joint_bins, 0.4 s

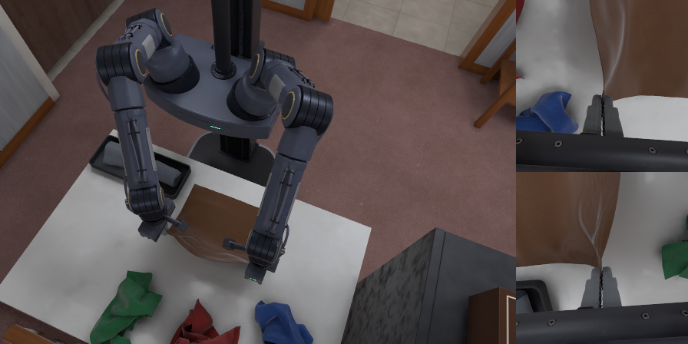R joints -32 71 -10 64 -9 55 -56, 551 62 902, 0 1 -100, 100 -1 0, 2. L joints 18 49 1 76 -26 51 -92, 551 361 903, 1 0 -100, -100 0 -1, 2. Torso joints 588. Base. Camera 799 403 1940, -45 -13 -88, -36 93 5

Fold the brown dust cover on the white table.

113 108 123 171 123 100 143 1 135 104 127 167 125 101 129 0 128 128 128 128
